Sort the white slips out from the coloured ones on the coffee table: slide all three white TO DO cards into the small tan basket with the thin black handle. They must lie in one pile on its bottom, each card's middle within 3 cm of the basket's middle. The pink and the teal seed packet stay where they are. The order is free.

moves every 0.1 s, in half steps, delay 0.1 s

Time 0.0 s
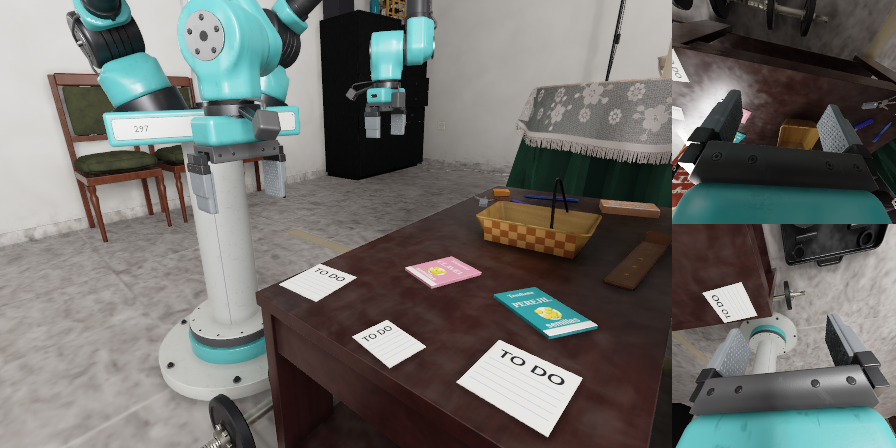C519 R467526369501600499430500429094 L531516485501600499570500571094

hold
R501502496 L497504495
R502506491497502497491 L493508486
R504512480494504495500 L484518470
R507518467492504493491 L474530454500498500500
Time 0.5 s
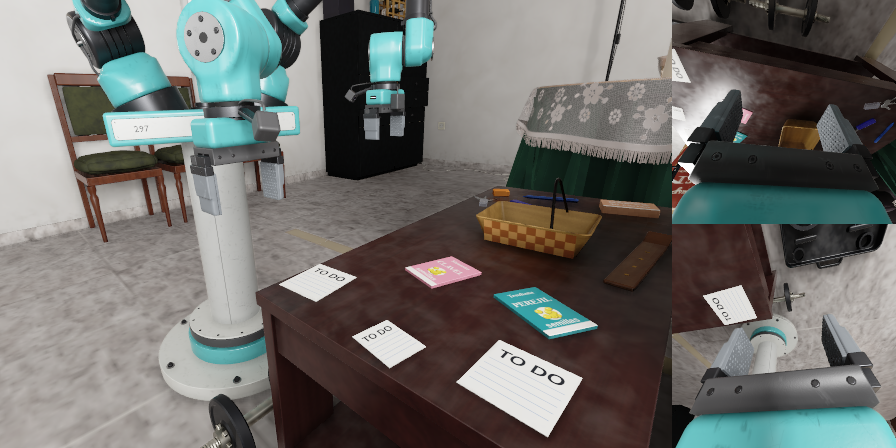C519 R467527367502600498429500429085 L530517483501600499570500571094

R511524457489504491500 L467540437
R515528449486506488491 L462544428
R513530445486508488500 L457548421500498500500
R513530442486508488491 L457550421500498500497
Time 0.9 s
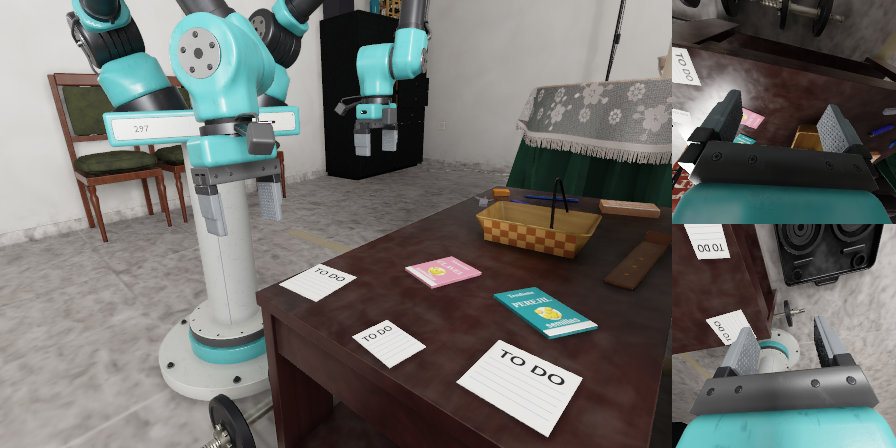C519 R470532358508599490426499433067 L522526468500600500569500572094

R514530444486506488500 L457550421500498500500
R514530444485506487491 L457548421500498500496
R514530444485508487500 L456550420
R514528444485508487491 L459548422500498500500
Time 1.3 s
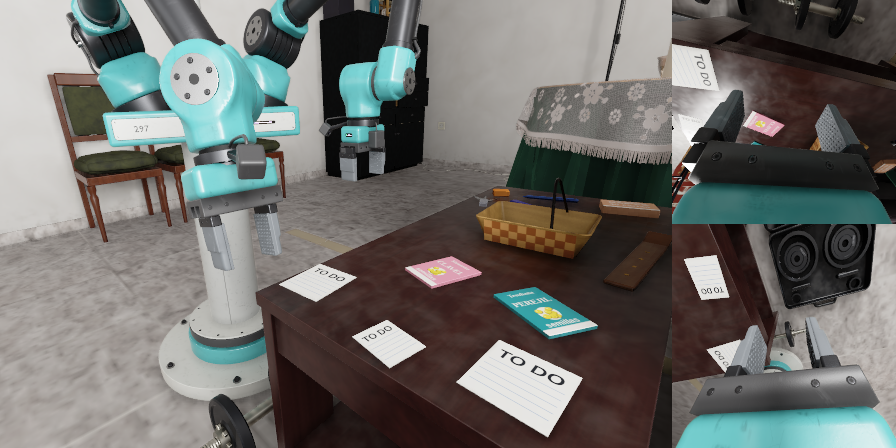C519 R472539345516596479423499437050 L513537451500600500568500573090

R514530444485506487500 L459548422
R513530442485506487491 L457550421
R513528448486508488500 L457550421499498502500
R512526452488506490500 L457550421499498502497
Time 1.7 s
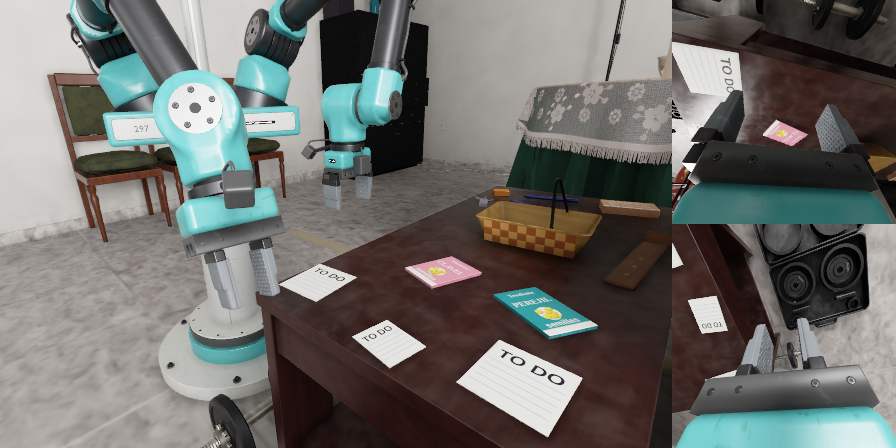C519 R475545333523592468419499441033 L503548433500600500567500574090

R510516464491504492500 L459548422
R505512476494504495500 L460548423500498500500
R505506485 L464548432
R501504493498500499500 L467552440
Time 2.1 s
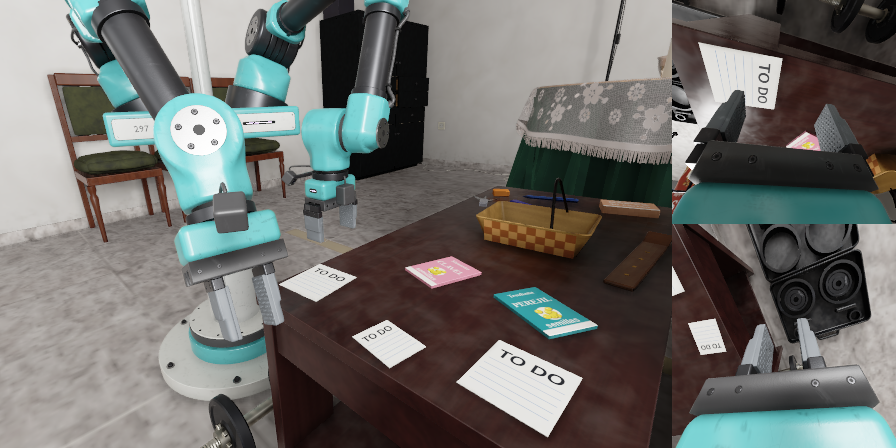C519 R477549327526589462417500444033 L494559417500600501566500575087

L475548452
L482542466
L488532477
L492522485
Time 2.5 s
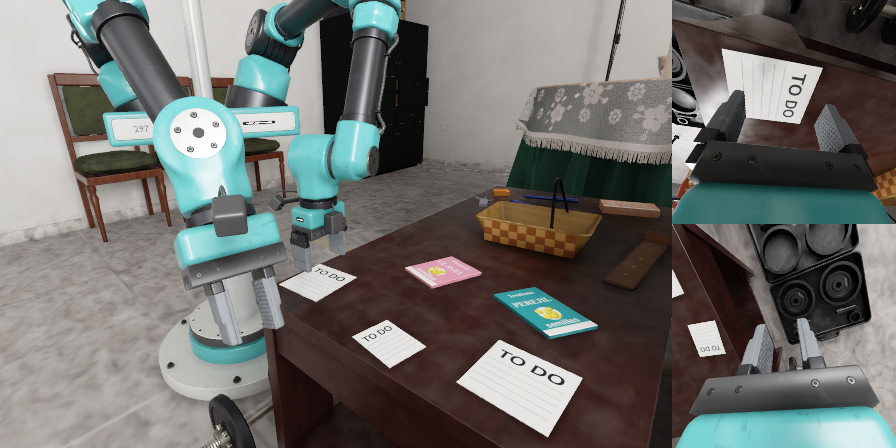C519 R477549326526588462417500444033 L489569407500600501566500575087

L495512493
hold
hold
hold
L500504497
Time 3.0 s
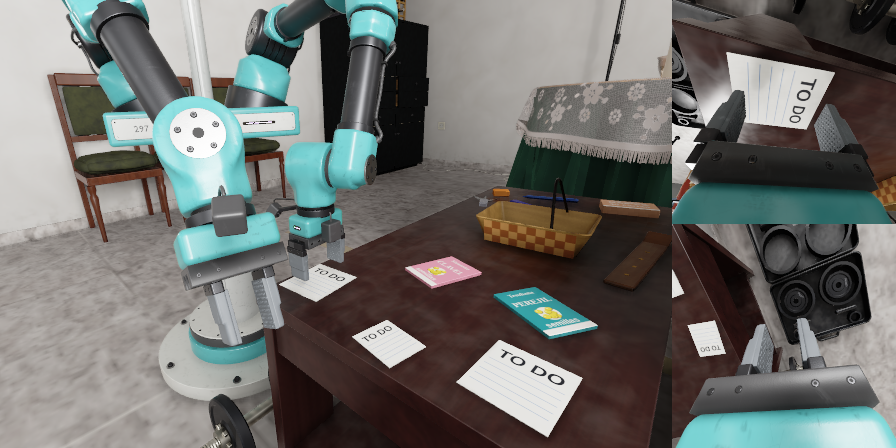C519 R477549326527588462417500444033 L488571406500600500566500575087

L498508496
L495512493
L494514492500498500500
L495516493
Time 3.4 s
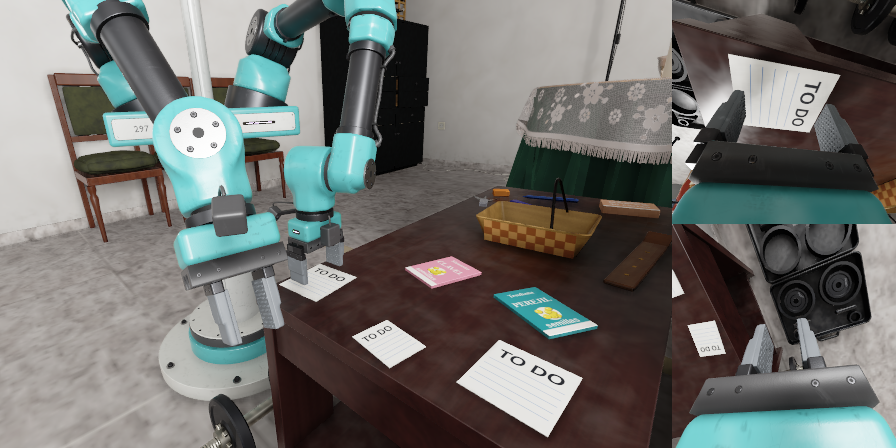C519 R477549326527588462417500444033 L487573405500600500566500575087

L498514496
L498514499
L500512500
L501510498
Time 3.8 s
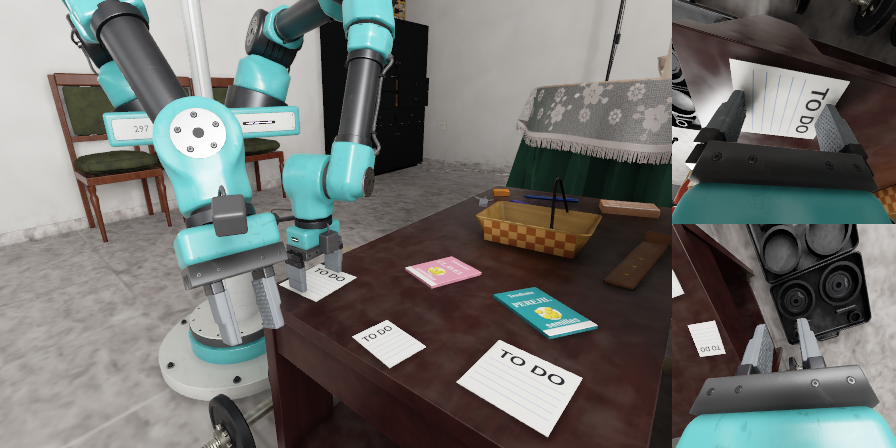C519 R477549326527588462417500444033 L487576404500600500565500576087

L501506498
hold
hold
L502506501500494500500
L503506503500488500500
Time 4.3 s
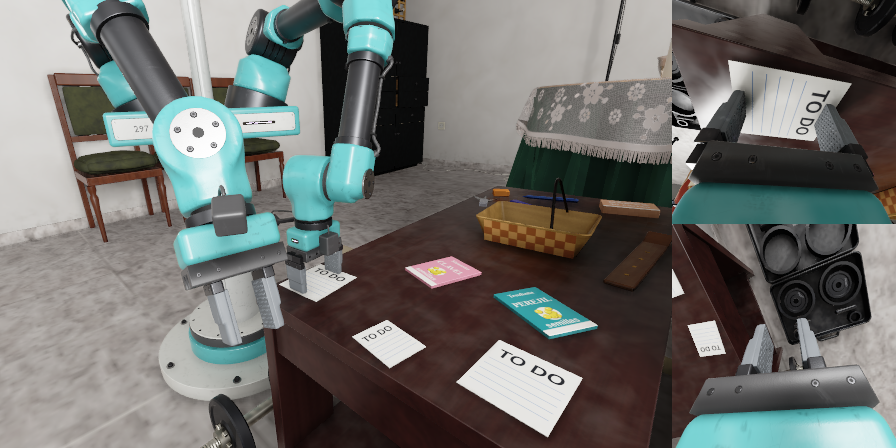C519 R477549326527588462417500444033 L487577404500600500565500576087

L503508508501478498500
L504506511500468500500
L505506512502462501500
L504506514503460500500
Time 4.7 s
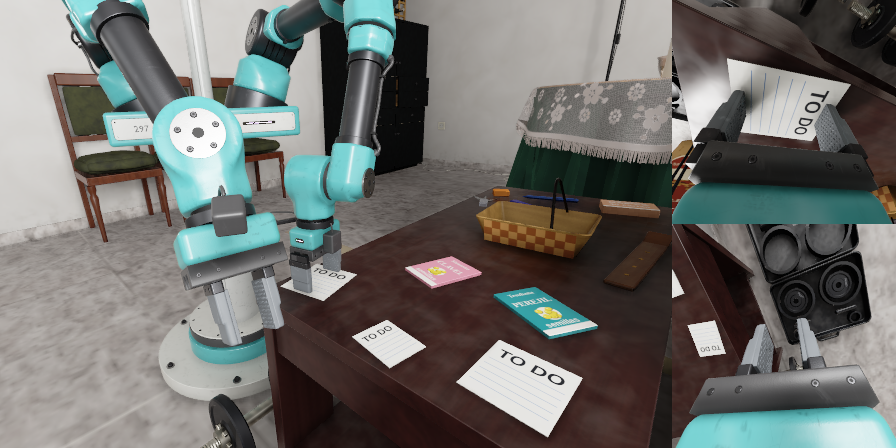C519 R477549326527588462417500444033 L488577405500600499551501586087

L504506514500460500500
L507506514500460500500
L507506514503460500500
L505506512502462501500
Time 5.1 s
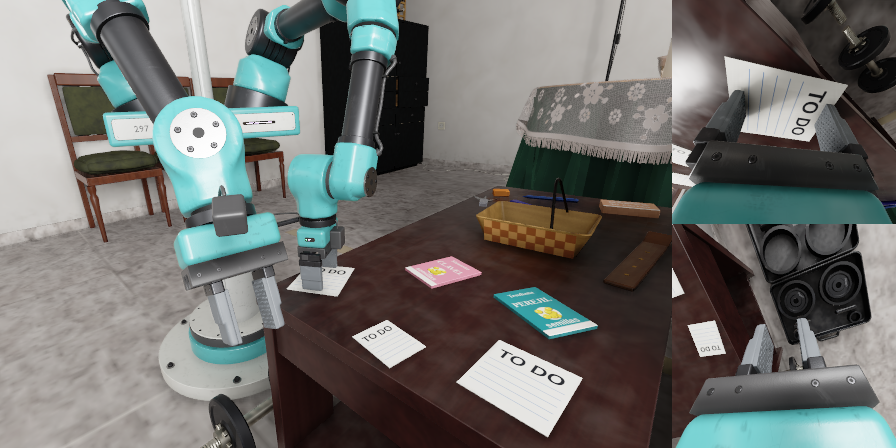C519 R477549326527588462417500444033 L489577408500600499524501597087

R500500500 L507506514502460501500
L507506514503460500500
L504506514501460498500
L503506515503460500500
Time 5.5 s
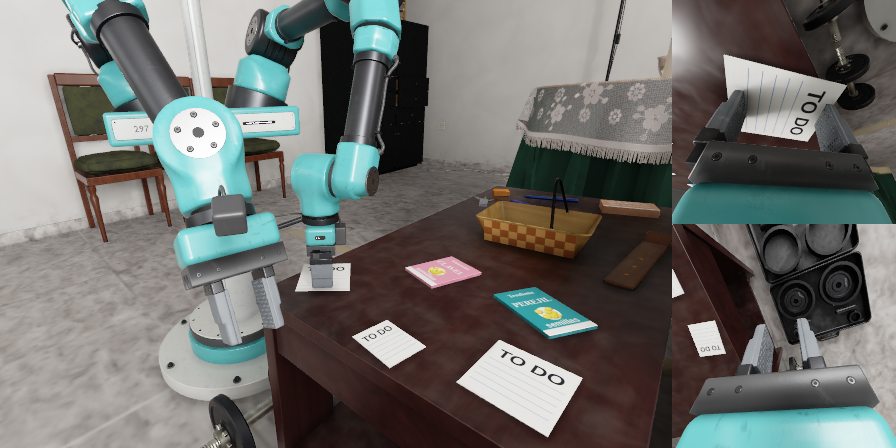C519 R477549326527588462417500444033 L490577410500600499495501600087

L498506517502460501500
L500506518501460498500
L498506517503462500500
L497506516502462501500
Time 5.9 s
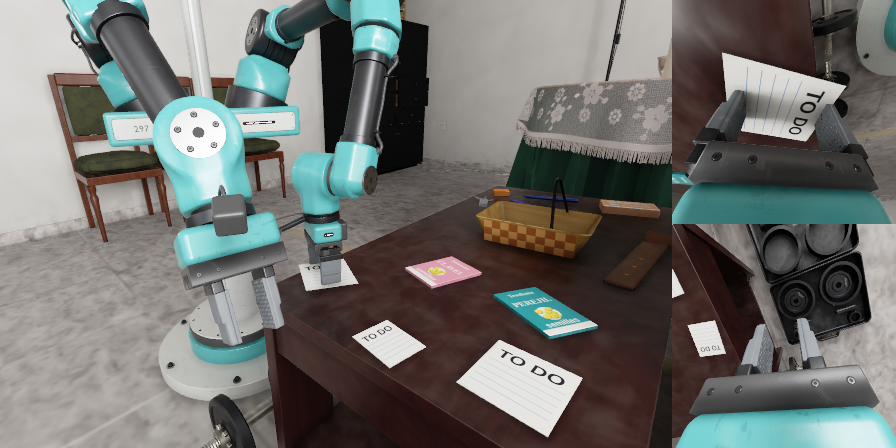C519 R477549326527588462417500444033 L490577413500600499466501594087

L498506517503460500500
L499506520503460500500
L499506520502462501500
L500506518503464500500
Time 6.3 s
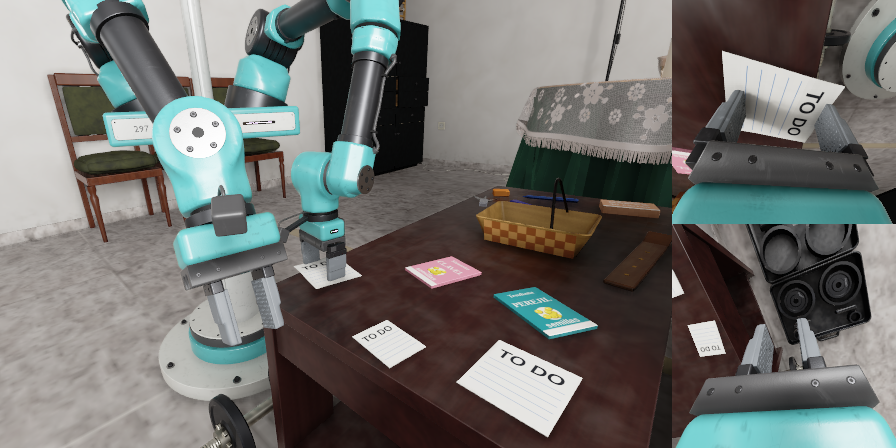C519 R477549326527588462417500444033 L490577416500600499441501581087

L498506514503472500500
L498506509502482501500
hold
hold
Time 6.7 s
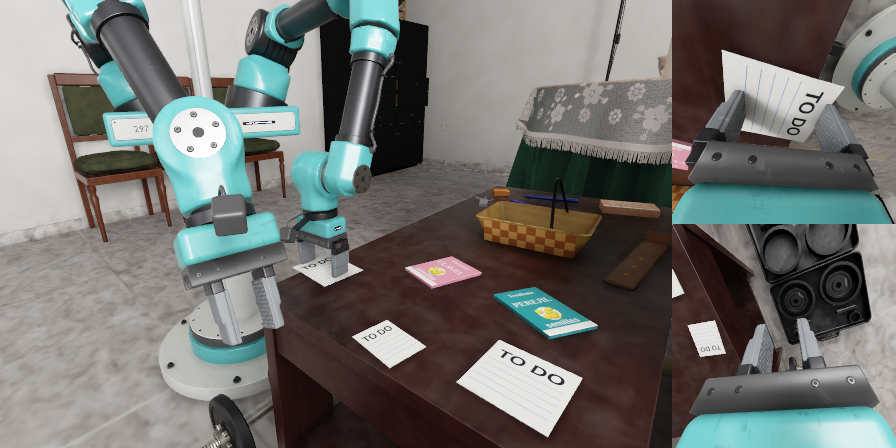C519 R477549326527588462417500444033 L489577418501600499428502570087

L499506504504498501500
hold
hold
L496506507
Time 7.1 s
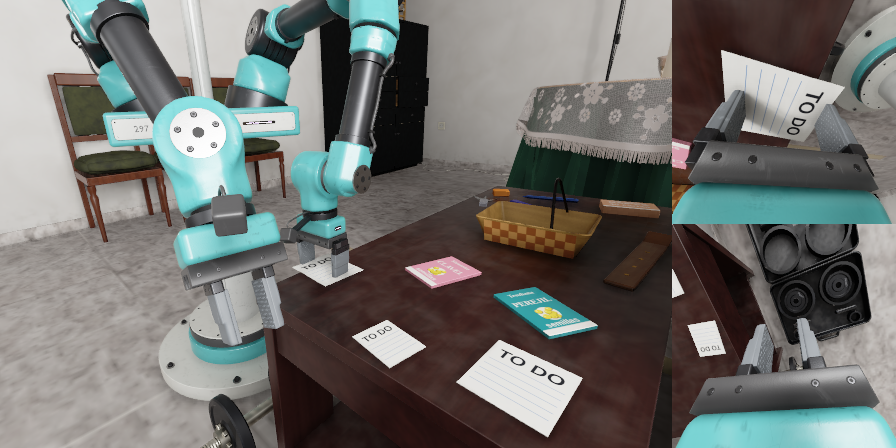C519 R477549326527588462417500444033 L489577418501600499428501569087

L494504510
L494500510502502501500
L496496507
L499484504498504499500
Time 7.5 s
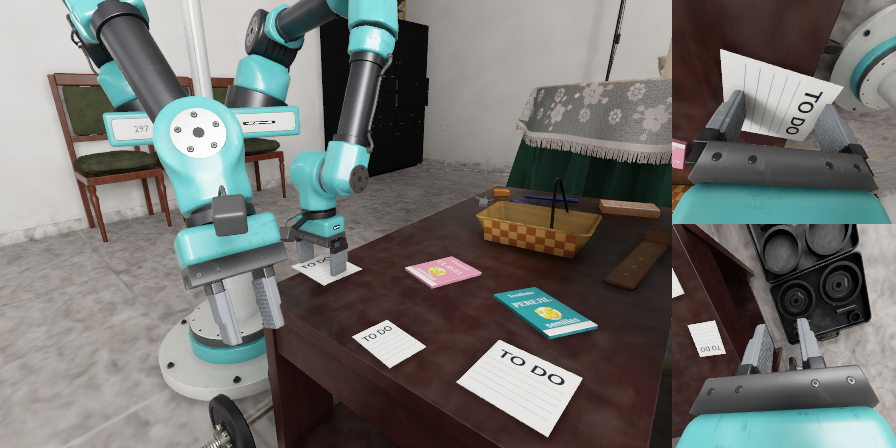C519 R477549326527588462417500444033 L489577420500600499428501570087

L498476506497504495503
L494478510491504489500
L494486513486504485503
L493492515484504481500
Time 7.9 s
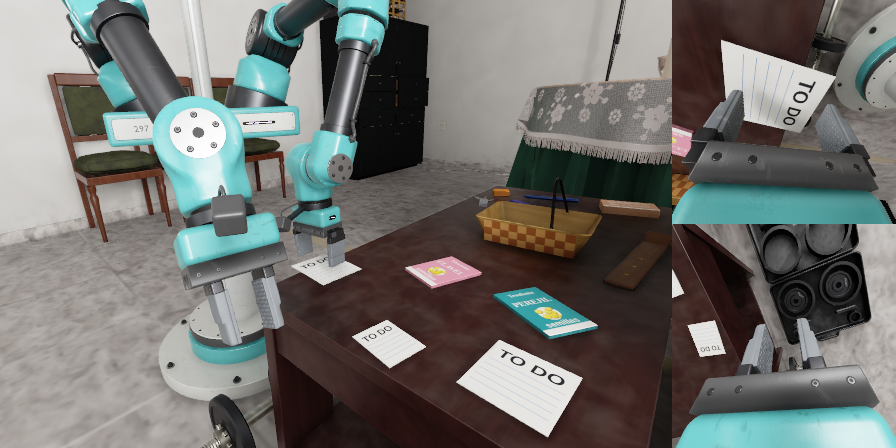C519 R477549326527588462417500444033 L488573422506600494430508571093

L491496513481502479500
L489496509479502479500
L491496508476502476500
L491498508474502475500
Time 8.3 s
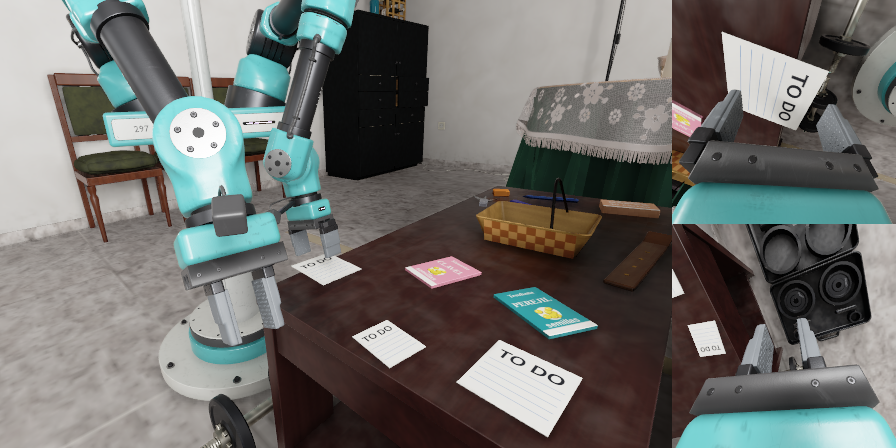C519 R477549326527588462417500444033 L486572424522595477435531569093

L493498505473504474500
L495498506473504474500
L495498506473502474500
L495500506473502474500
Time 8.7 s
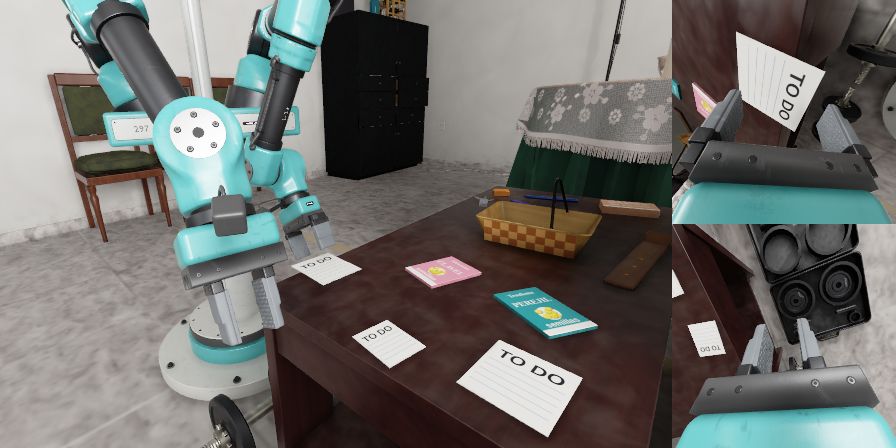C519 R477549326526588462417500444033 L485571426536585461443553563093

L495500503473502474500
L496498505473502474500
L496496505471504475500
L497496503471502475500
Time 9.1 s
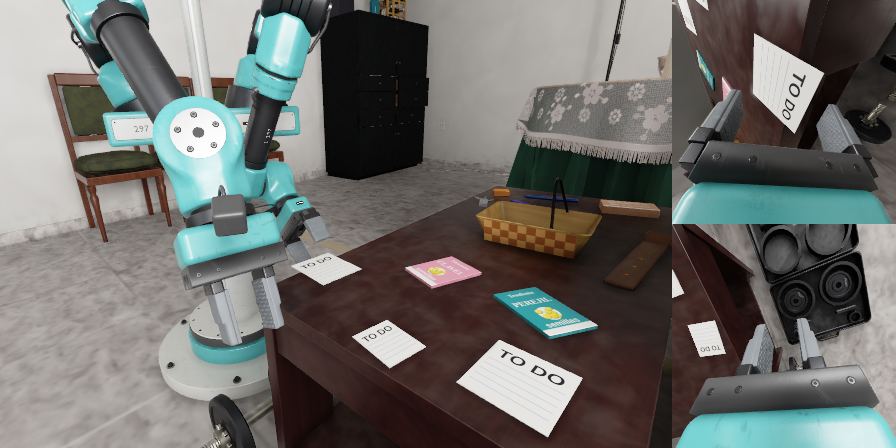C519 R477549326526588462417500444033 L484571426549567444456575550093

L499496502474502475500
L499496502474502475500
L497496503473502476500
L496496502474502478500
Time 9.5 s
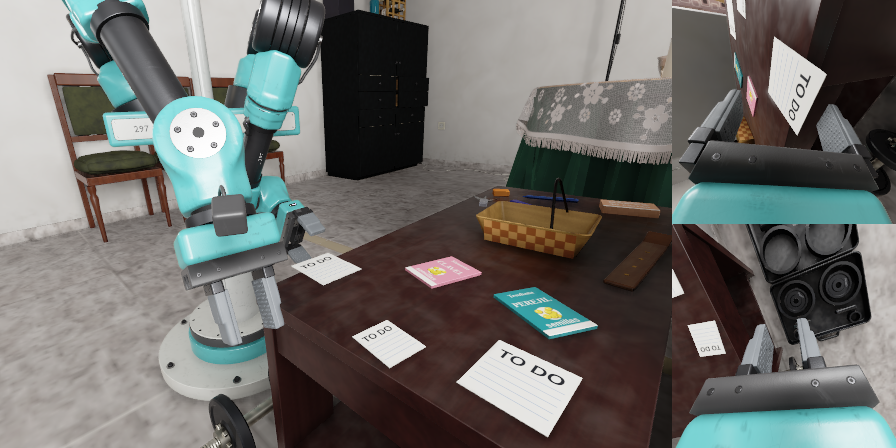C519 R477549326527588462417500444033 L483570427558544432471590534093

L499496502482500484500
L499498502488500490500
hold
L500500500
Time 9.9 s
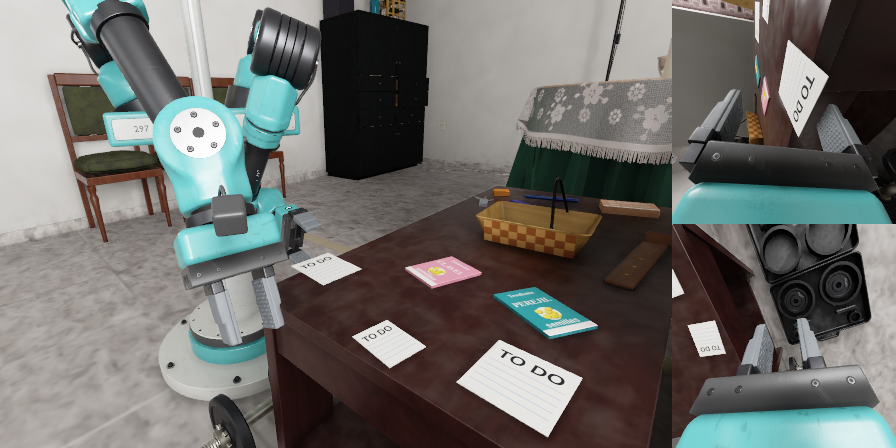C519 R477549326527588462417500444033 L482570427562529427481596522093

hold
hold
L503500497
L507500492
L510500488
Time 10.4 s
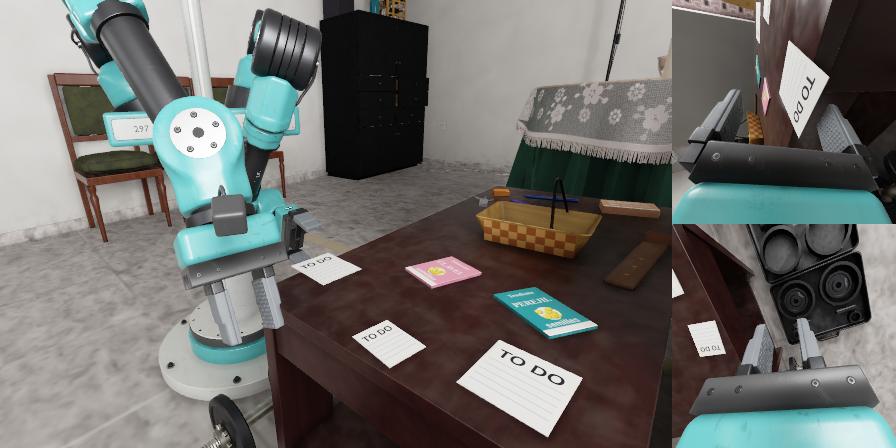C519 R477549326527588462417500444033 L483569427562529427481596522093

L512498486500502500500
L510500488
L508500491
hold
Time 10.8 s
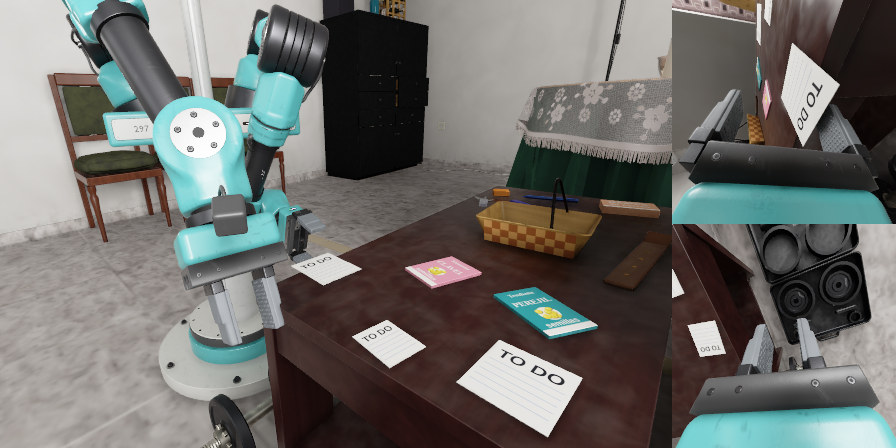C519 R477549326527588462417500444033 L485569424561529427481596523093

hold
L500500500500500500496
hold
L500500500500500500496
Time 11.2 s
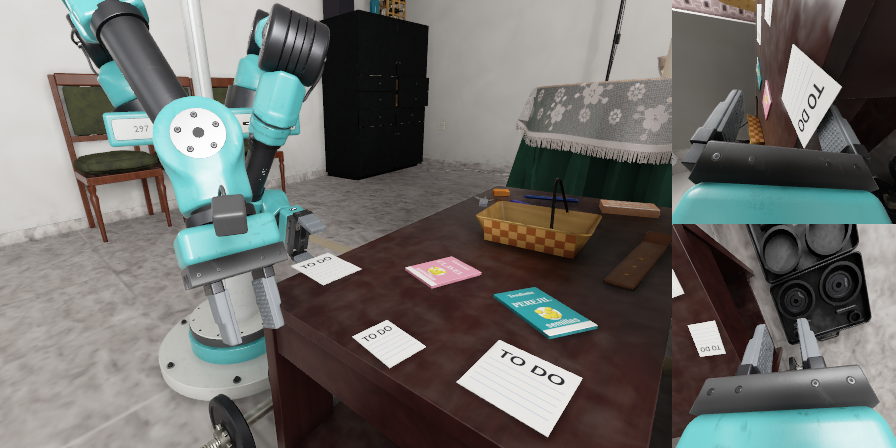C519 R477549326527588462417500444033 L486569424561529427481596523089

L500500500500500500496
L500500500500500500496
L500500500500500500496
L500500500500500500496
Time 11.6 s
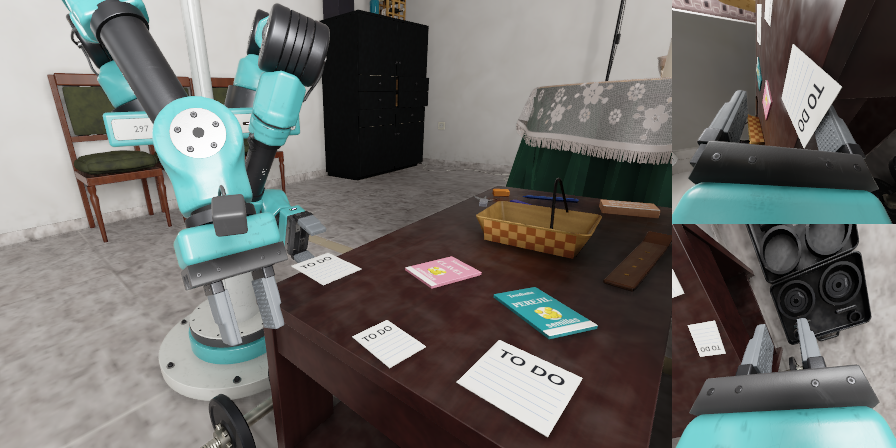C519 R477549326527588462417500444033 L486569424561529427481596523081

L500500500500500500496
L500500500500500500496
L500500500500500500496
L500500500500500500496
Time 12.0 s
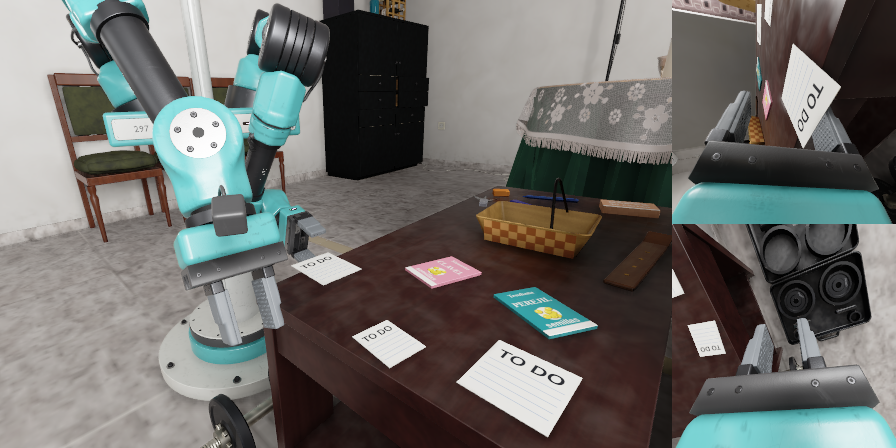C519 R477549326527588462417500444033 L486569424561529427481596523073

L500500500500500500496
L500500500500500500496
L500500500500500500496
L500500500500500500496
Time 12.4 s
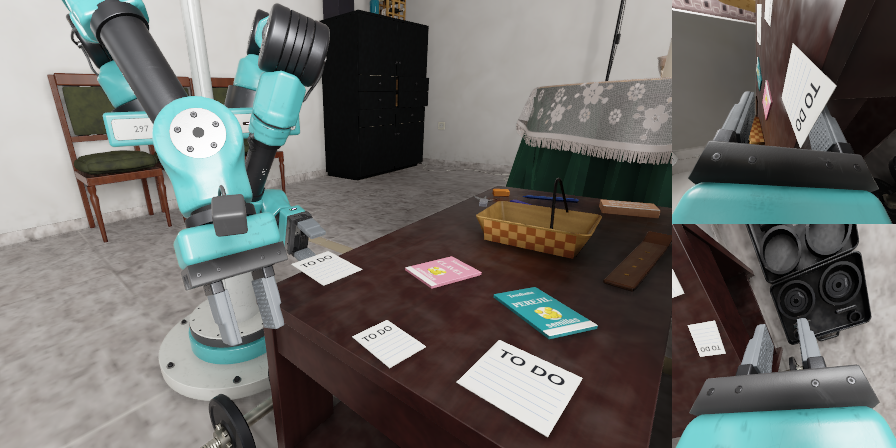C519 R477549326527588462417500444033 L486569424561529427481596523065

L500500500500500500496
L500500500500500500496
L500500500500500500496
L500500500500500500496
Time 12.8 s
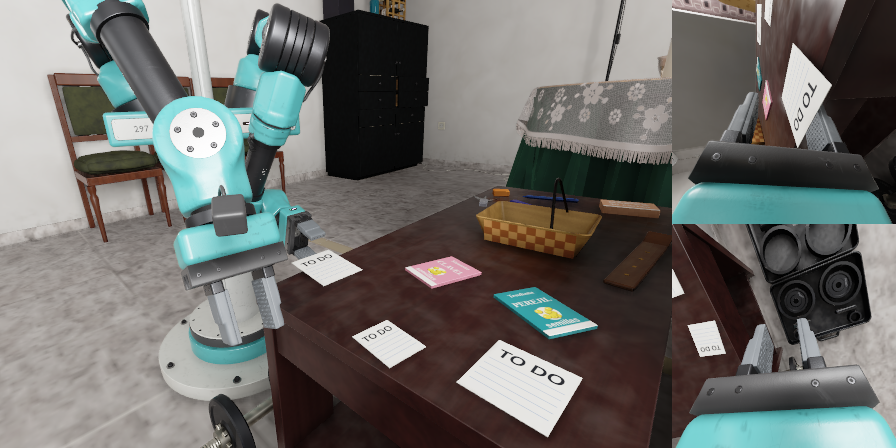C519 R477549326527588462417500444033 L486569424561529427481596523057

L500500500500500500496
L500500500500500500496
L500500500500500500496
L500500500500500500496
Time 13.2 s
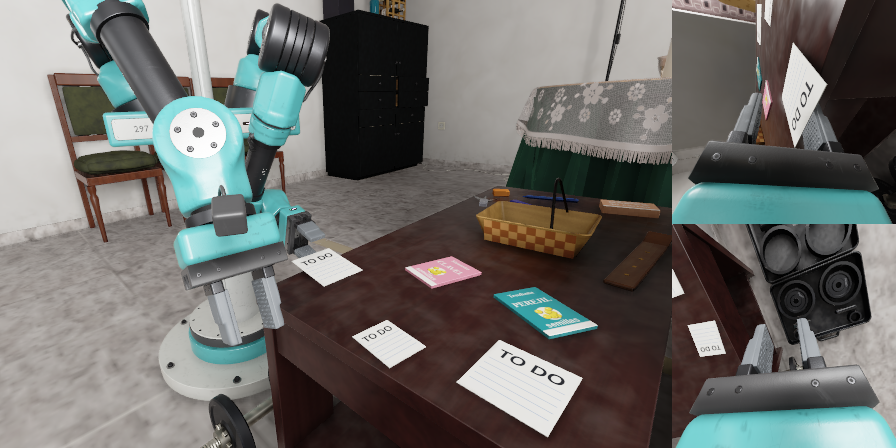C519 R477549326527588462417500444033 L486569424561529427481596523049

L500500500500500500496
L500500500500500500496
L500500500500500500496
L500500500500500500496
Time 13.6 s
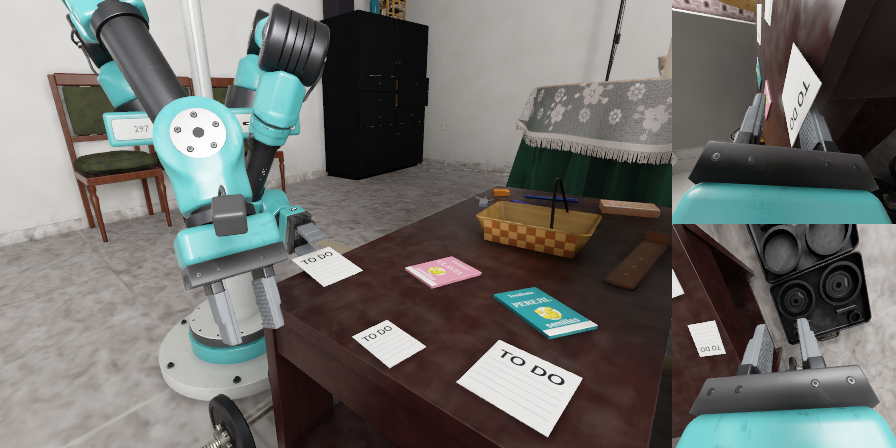C519 R477549326527588462417500444033 L486569424561529427481596523041

L500500500500500500496
L500500500500500500496
L500500500500500500496
L500500500500500500496
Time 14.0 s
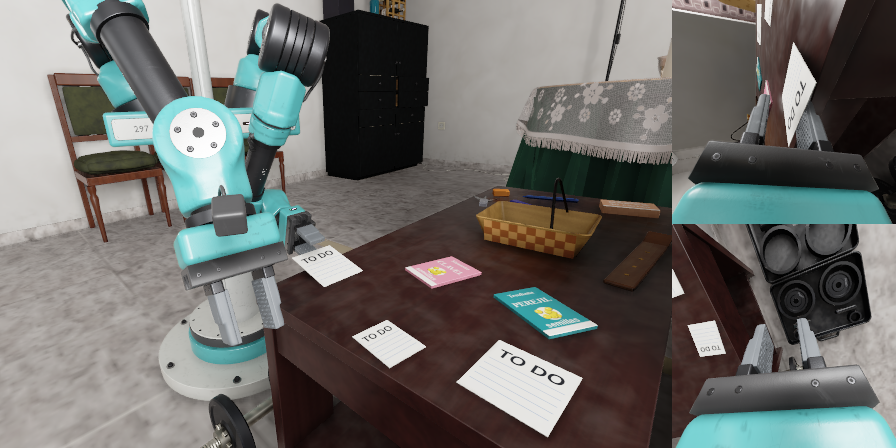C519 R477549326527588462417500444033 L486569424561529427481596523033

L500500500500500500496
L500500500500500500496
L500500500500500500496
L500500500500500500496
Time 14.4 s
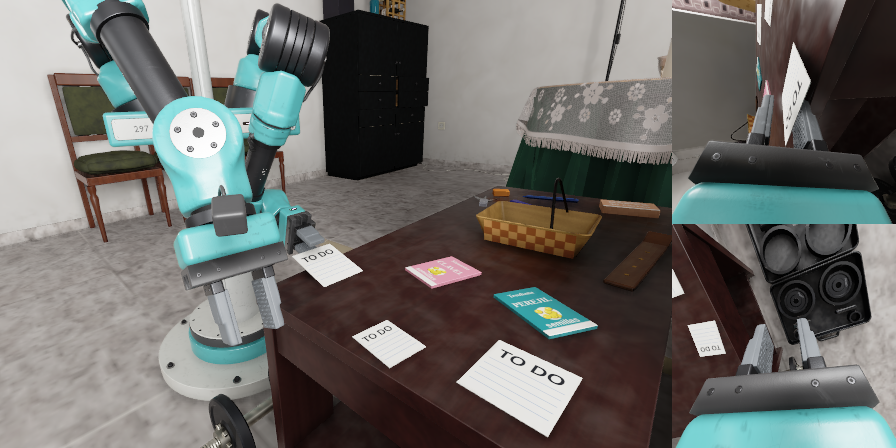C519 R477549326527588462417500444033 L486569424561529427481596523025

L500500500500500500496
L500500500500500500496
L500500500500500500496
L500500500500500500496
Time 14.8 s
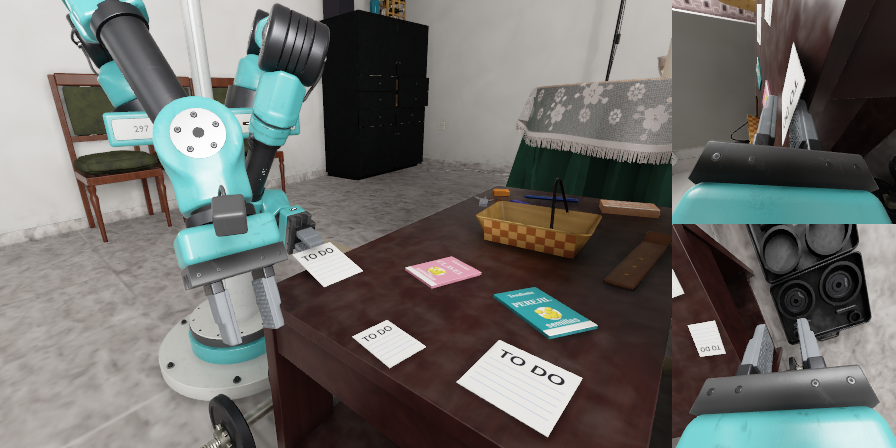C519 R477549326527588462417500444033 L486569424561529427481596523017

L500500500500500500496
L500500500500500500496
L500500500500500500496
L500500500500500500497
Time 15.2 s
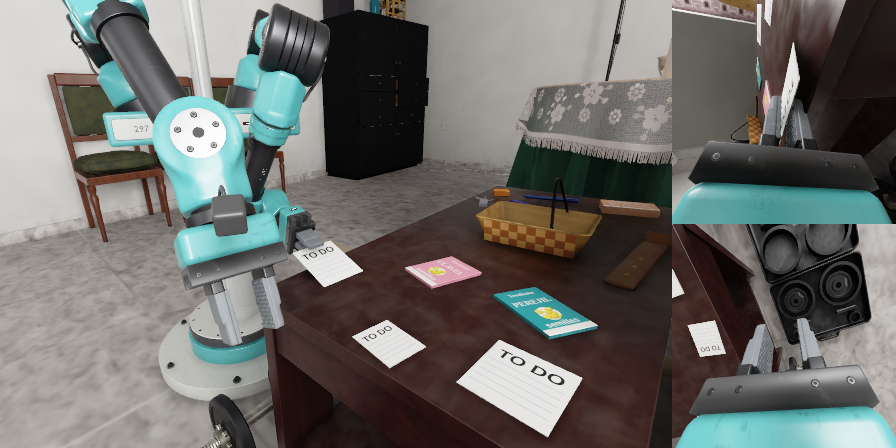C519 R477549326527588462417500444033 L486569424561529427481596523008

L500500500500500500497
hold
L500500500500500500497
hold
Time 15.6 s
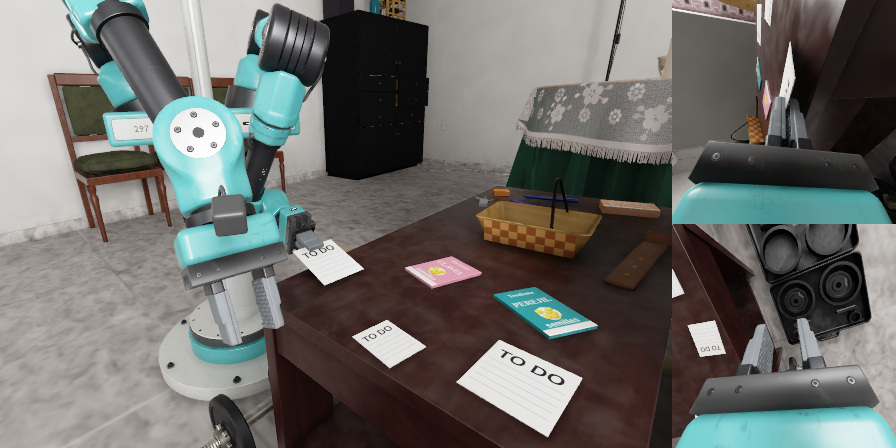C519 R477549326527588462417500444033 L486569424561529427481596523003

hold
L500500500500500500505
hold
hold
hold
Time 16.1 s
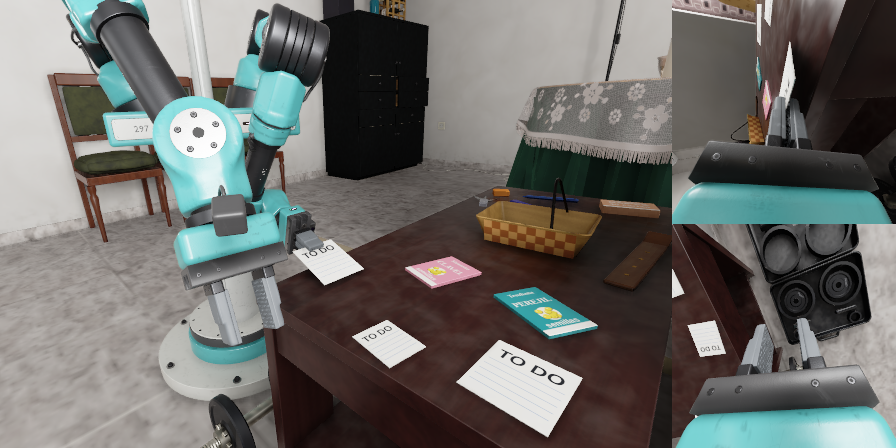C519 R477549326527588462417500444033 L486569424561529427481596523003

hold
L503494503
L508486507
L516474512502498501500
L528462516503498503500
L547456516505498504500
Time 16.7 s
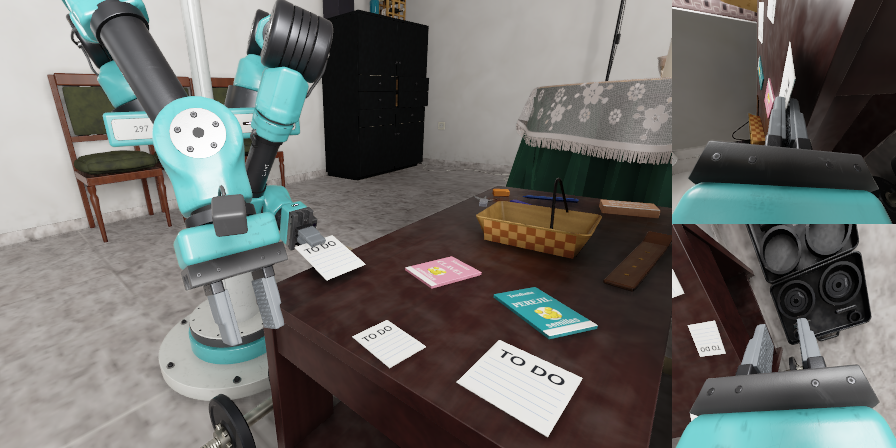C519 R477549326527588462417500444033 L487566425561530427481595523003

L563458512506496505500
L582460510508496509500
L595464506511496512500
L602466504512494510500
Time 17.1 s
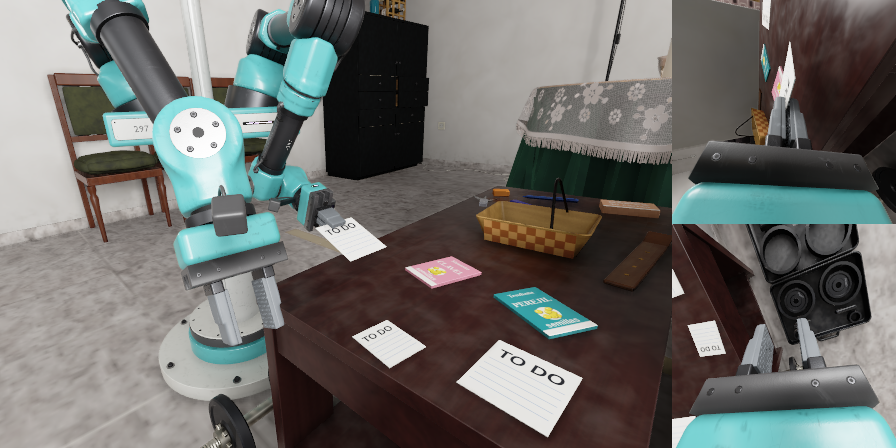C519 R477549326527588462417500444033 L500557428561536430476593527003

L602468504512494510500
L602468504511496512500
L604466502511496512500
L604466502512494510500
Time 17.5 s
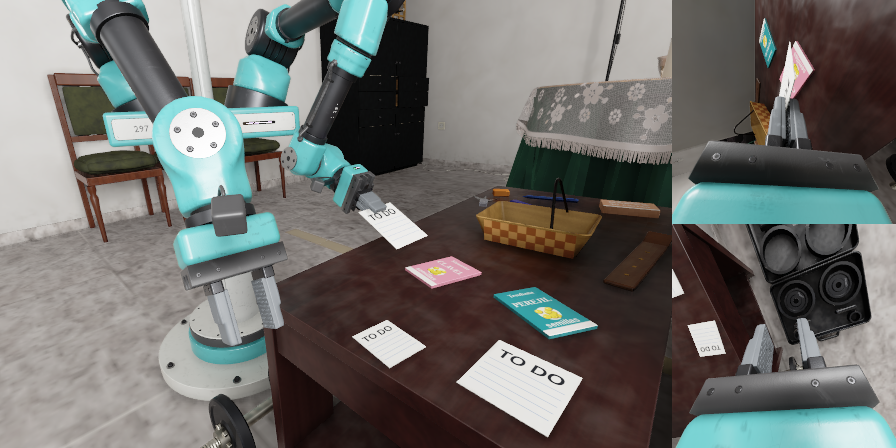C519 R477549326527588462417500444033 L523550429560547436467588534003

R502500501 L602468504512494510500
R509502505 L604468502512494513500
R518506510 L604466502512496513500
R534512519 L601466505511496512500
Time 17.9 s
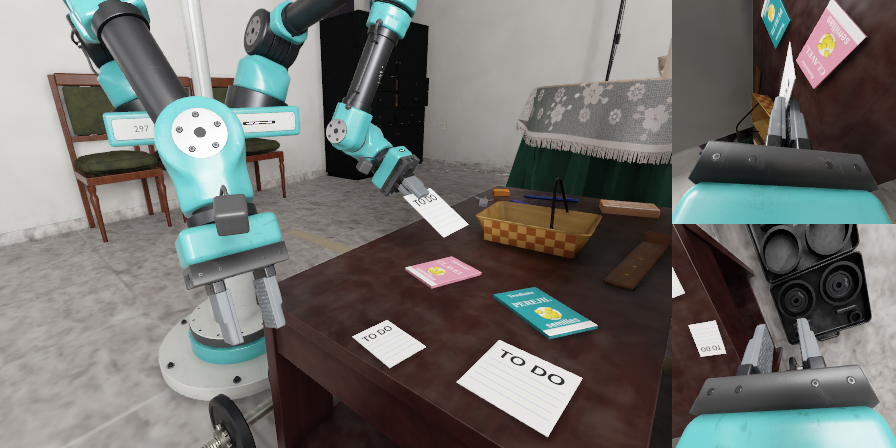C519 R478549327527588462417500444033 L546543429559557443459582540003

R549518529498500499500 L598470508509496511500
R564524539 L598474518509496511500
R569526539 L592480532511496509500
R576528544 L589488547509498508500
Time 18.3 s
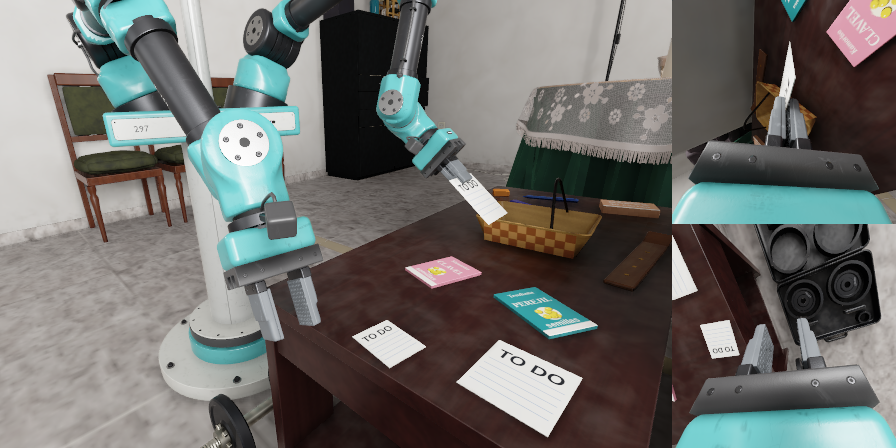C519 R488552332527588461417500444033 L568536431555566449451575545003

R576528544497500500500 L587494559506500508500
R576526544 L584498568506500508500
R571528543 L579502568506500508500
R564530539 L574510558506500505500
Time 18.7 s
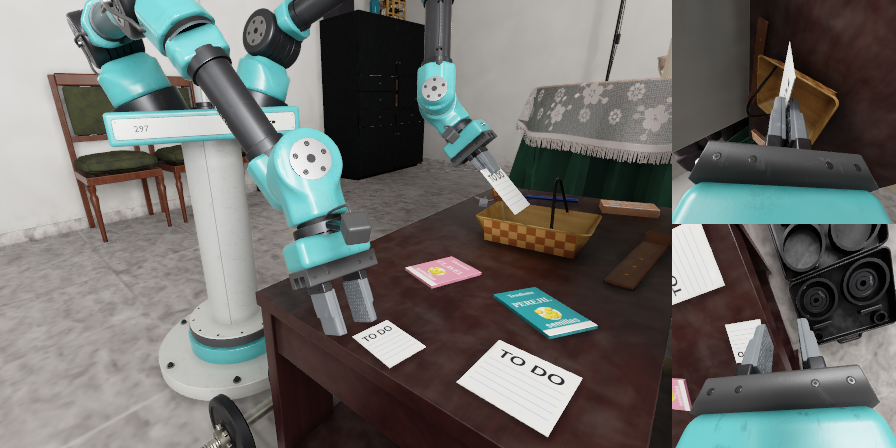C519 R504558342527588460417500444033 L586534443551572454446569549003

R552532534 L563520546505500504500
R538528530 L547526528503498503500
R527524524 L535530514503498503500
R517518514 L523524504
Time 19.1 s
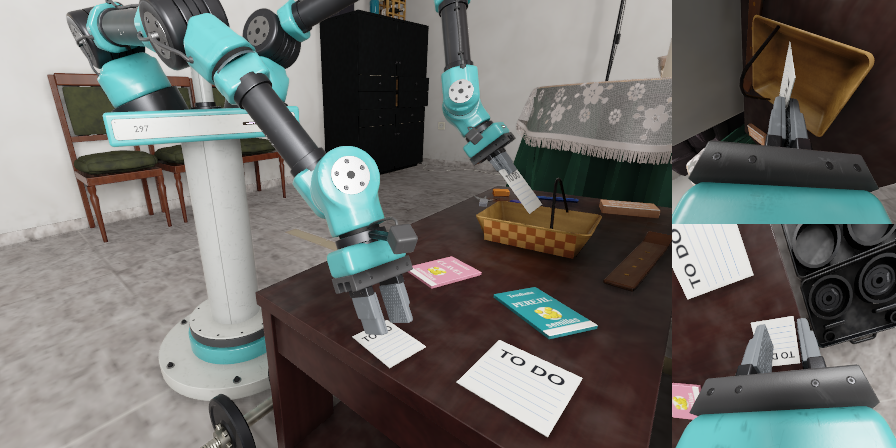C519 R515565350527588460417500444033 L600538454549576456444565551003

R511512509 L514516502
R505506504
L500502500
L500500500
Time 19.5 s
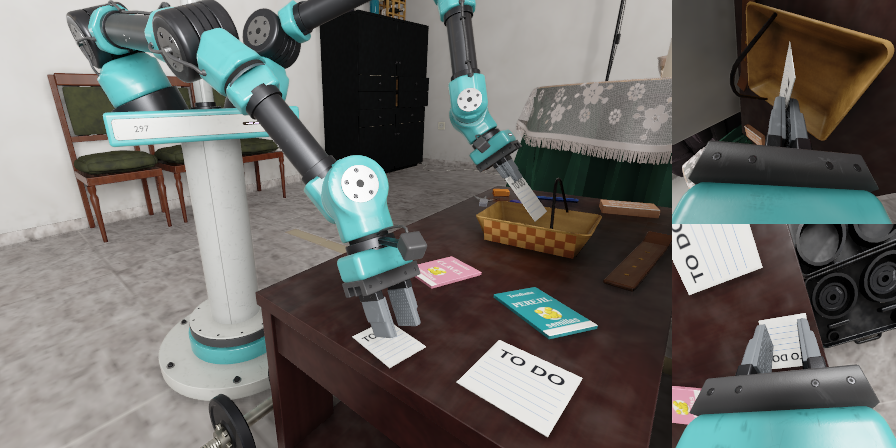C519 R518568352527588460417500444033 L604542454548577457443564551003

hold
hold
R500502500 L504506495
R502506501 L509514492
R503514503 L515524489
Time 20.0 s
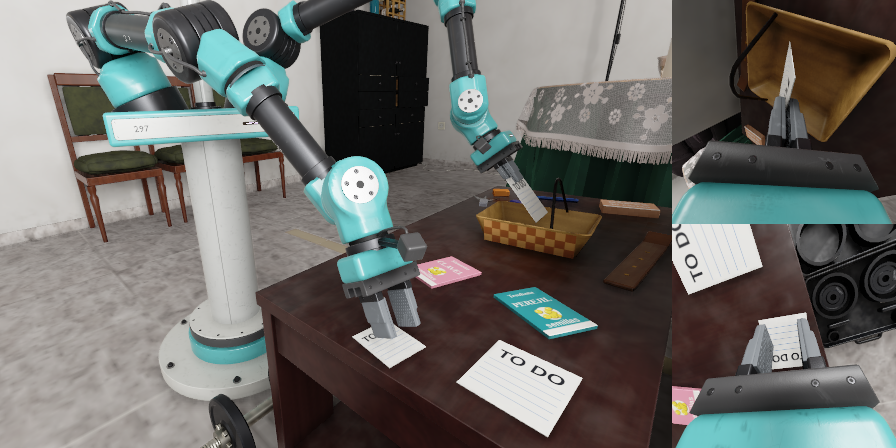C519 R518568352527588460417500444033 L604543454548576457443564551003

R503516503 L520532486
R500518503 L523536483
R502516501 L524536481
R500514500 L522530484
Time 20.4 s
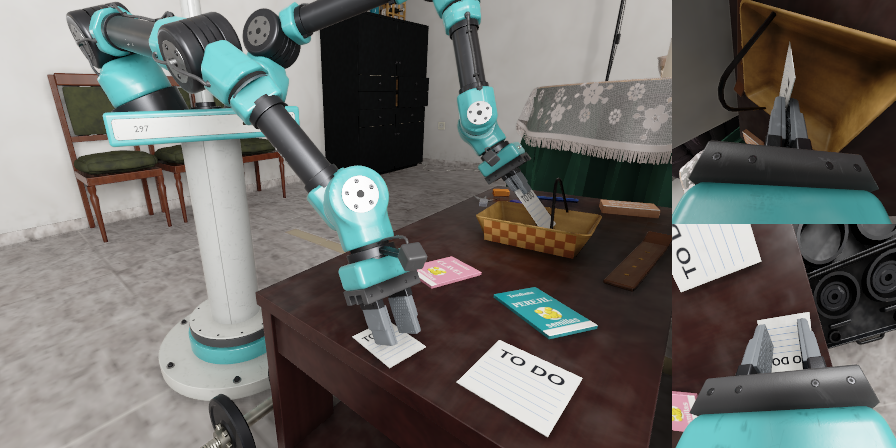C519 R518572353527588460417500444033 L609550450548577457443564551003

R500512500 L517528486
R500510500 L513520491
R500506500 L509516492
R500506500 L508510494
